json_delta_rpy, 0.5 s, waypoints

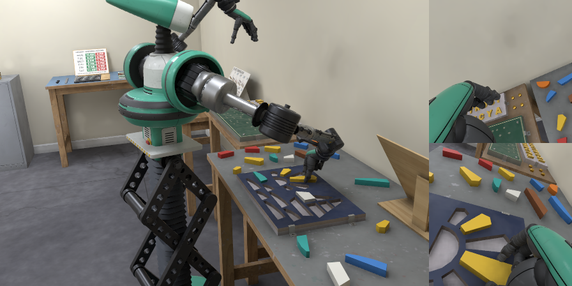R 434 -245 881, -23 17 -96, 51 86 3, 18, tips 16 24 124, 15 69 126, 6 44 67, -10 41 59, -21 41 54. L 456 195 1358, 0 0 -100, -100 0 0, 96, tips 15 12 123, 21 -106 124, 4 -106 125, -13 -107 122, -28 -104 102. Base. Camera -534 -1379 1522, 44 84 -32, 88 -48 -5

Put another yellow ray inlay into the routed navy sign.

{"right": {"position": {"x": 0.2, "y": 0.0, "z": -0.4}, "rotation": {"roll": 0.2, "pitch": 0.0, "yaw": 0.0}, "grip": 0.20, "thumb": {"thumb_x": 0.0, "thumb_y": -1.1, "thumb_z": 0.0}, "index": {"index_x": 0.1, "index_y": 1.0, "index_z": 0.0}, "middle": {"middle_x": 0.0, "middle_y": 0.1, "middle_z": 0.0}, "ring": {"ring_x": -0.2, "ring_y": 0.2, "ring_z": -0.4}, "little": {"little_x": 0.7, "little_y": -0.4, "little_z": 0.8}}, "left": {"position": {"x": 0.3, "y": -0.1, "z": 0.1}}, "base": {"forward": 0.1, "left": 0.1, "turn_left": 0.0}}
